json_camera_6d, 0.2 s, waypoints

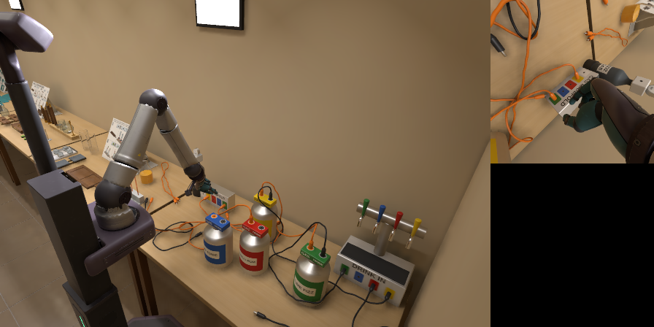R -163 147 1478, 71 47 52, -64 14 75, 13, tips 15 27 125, 15 66 126, 6 44 74, -10 40 66, -21 39 59. Base. Camera 1809, 1 -87 -49
{"arm": {"position": [-0.163, 0.147, 1.478], "rotation": [-0.280, 0.872, -0.401, -0.641, 0.140, 0.754], "gripper": 0.013, "thumb": [0.015, 0.027, 0.125], "index": [0.015, 0.066, 0.126], "middle": [0.006, 0.044, 0.074], "ring": [-0.010, 0.040, 0.066], "little": [-0.021, 0.039, 0.059]}, "base": [0.000, 0.000, 0.000]}

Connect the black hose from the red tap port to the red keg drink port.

{"arm": {"position": [-0.163, 0.147, 1.478], "rotation": [-0.281, 0.872, -0.400, -0.641, 0.140, 0.755], "gripper": 0.048, "thumb": [0.015, -0.002, 0.126], "index": [0.015, 0.097, 0.126], "middle": [0.006, 0.044, 0.074], "ring": [-0.010, 0.040, 0.066], "little": [-0.022, 0.039, 0.059]}, "base": [0.000, 0.000, 0.000]}
